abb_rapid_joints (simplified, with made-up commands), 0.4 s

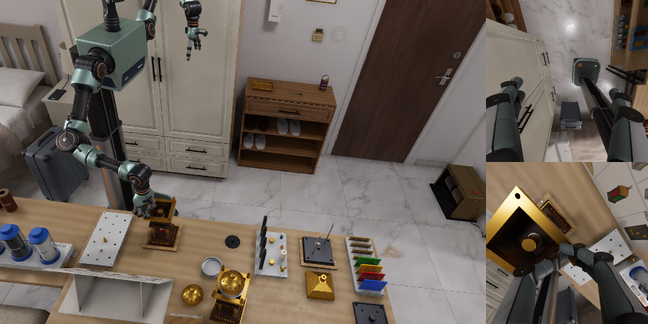R joints 2 51 83 50 -88 113, 417 -543 226, 0 -2 -100, -47 -88 2, 0, tips 0 -6 142, 12 -3 141, -12 12 145. L joints 14 126 137 -55 75 -52, 313 328 580, 0 0 -100, 0 -100 0, 126, tips 0 75 145, 12 -74 147, -12 -74 147. Torso joints 942. Base. Camera 937 -1327 1377, -12 73 -67, 97 24 9
T_ROB_R: MoveAbsJ [1.7,51.3,83.3,50.2,-87.6,112.5], v10, fine, tool0;
T_ROB_R: g_MoveTo 0.0;
T_ROB_R: Set_thumb [0.0,-5.8,142.1];
T_ROB_R: Set_index [11.5,-2.7,140.9];
T_ROB_R: Set_middle [-11.5,11.7,145.3];
T_ROB_L: MoveAbsJ [13.7,125.5,137.4,-54.8,75.3,-51.7], v10, fine, tool0;
T_ROB_L: g_MoveTo 126.1;
T_ROB_L: Set_thumb [0.0,75.1,145.4];
T_ROB_L: Set_index [11.5,-74.1,146.5];
T_ROB_L: Set_middle [-11.5,-74.1,146.5];
Set_torso [941.9];
Set_base [0.0,0.0,0.0];

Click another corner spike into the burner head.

T_ROB_R: MoveAbsJ [0.8,52.3,84.0,51.4,-87.1,113.2], v20, fine, tool0;
T_ROB_R: Set_thumb [0.0,15.8,129.4];
T_ROB_R: Set_index [11.5,-11.2,136.3];
T_ROB_R: Set_middle [-11.5,-11.9,134.8];
T_ROB_L: MoveAbsJ [13.9,125.3,137.7,-55.0,75.4,-51.4], v10, fine, tool0;
Set_base [0.2,0.0,0.0];
